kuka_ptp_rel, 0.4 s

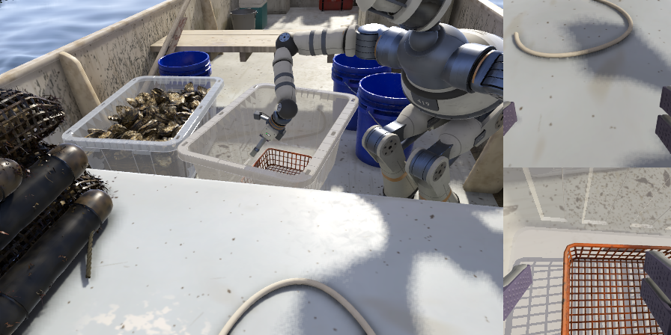R joints 133 61 57 114 44 83 125, 465 -410 290, 19 -55 -81, -85 -51 15, 99. L joints 171 85 65 61 -47 -71 117, 554 550 572, 67 -43 -61, -54 -84 0, 120. Torso joints 39. Camera 1067 588 996, -40 -72 -57, -85 53 -6

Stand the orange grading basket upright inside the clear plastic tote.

R: PTP_REL {A1 11.02, A2 8.90, A3 2.74, A4 7.88, A5 5.75, A6 7.33, A7 -9.25}
R: GRIP(117.7)
